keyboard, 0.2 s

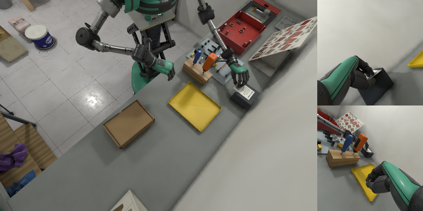R 100 700 480, 31 95 -2, 93 -31 -18, 0, tips 15 42 124, 21 53 125, 4 50 125, -12 51 121, -28 53 109. L 542 773 467, 22 61 -76, -19 79 58, 9, tips 15 -34 125, 21 -57 126, 4 -59 125, -13 -59 122, -27 -61 109. Base. Camera 1673, 5 92 38, 100 -6 0

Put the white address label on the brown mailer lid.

L> x9 thumb 0 -3 0 index 0 2 0 middle 0 3 0 ring 0 4 0 little 0 3 0
